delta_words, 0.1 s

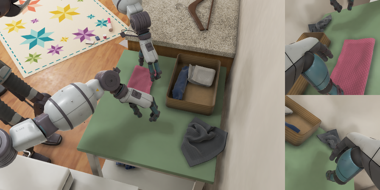R 7 978 724, 14 99 -4, 96 -15 -23, 33, tips 22 32 153, 30 85 155, 6 86 154. L 21 1007 1030, -4 100 4, -53 -5 84, 100, tips 21 2 153, 30 -118 155, 6 -118 154. Camera 1079, 0 76 65, 100 1 0

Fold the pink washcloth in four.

R right 8 up 5 near 34 tipnear 1 tipright 4 close 3t500502500i500497500m500498500 L left 8 down 1 near 7 tipnear 1 cw 8t500500500i500500500m500500500
